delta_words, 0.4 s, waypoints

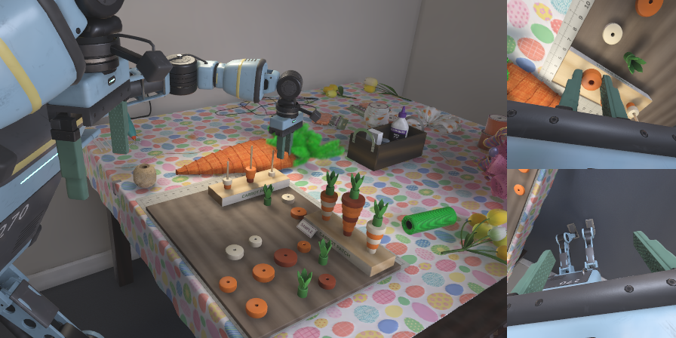R -174 250 478, 0 100 0, -12 0 -99, 110. L 118 555 1189, 0 100 -1, -59 -1 -81, 26. Base. Camera 704, 2 46 89, 100 -5 0

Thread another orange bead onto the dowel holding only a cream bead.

R up 1 L left 14 up 10 away 37 tipaway 0 close 9 B500500500
